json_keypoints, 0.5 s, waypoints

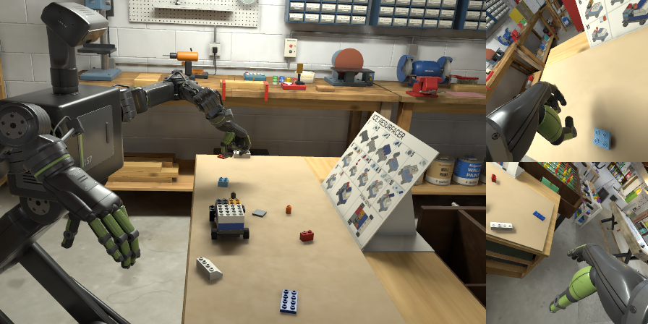R 355 -420 188, 0 0 -100, 100 0 0, 96, tips 15 -12 123, 21 106 124, 4 106 125, -13 107 122, -28 104 102. L 376 369 92, 1 -1 -100, -67 -74 0, 14, tips 17 -27 106, 17 -68 108, 6 -43 74, -10 -40 66, -21 -39 60. Base. Camera 710 -975 563, -21 92 -33, 97 24 5
{"right": {"points": [355.0, -420.6, 307.9, 296.8, -420.4, 188.0, 412.8, -420.4, 187.9], "thumb": [15.0, -12.0, 123.1], "index": [21.1, 105.7, 124.2], "middle": [4.0, 106.3, 125.3], "ring": [-12.5, 106.7, 121.6], "little": [-28.1, 104.4, 102.2]}, "left": {"points": [375.7, 369.7, 211.6, 365.1, 356.3, 91.6, 387.7, 381.2, 91.5], "thumb": [17.4, -26.8, 106.5], "index": [17.1, -67.6, 107.8], "middle": [6.4, -43.2, 74.2], "ring": [-9.6, -40.1, 66.3], "little": [-21.4, -39.1, 59.5]}, "base": [0.0, 0.0, 0.000]}

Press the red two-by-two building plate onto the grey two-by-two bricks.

{"right": {"points": [353.9, -419.7, 308.6, 295.8, -419.8, 188.7, 411.8, -419.8, 188.6]}, "left": {"points": [294.6, 538.9, 179.2, 287.7, 523.9, 59.2, 302.3, 554.0, 59.3], "thumb": [16.9, -26.5, 106.8], "index": [17.5, -67.1, 107.6], "middle": [6.4, -43.2, 73.8], "ring": [-9.7, -40.2, 65.6], "little": [-21.1, -39.2, 58.9]}}
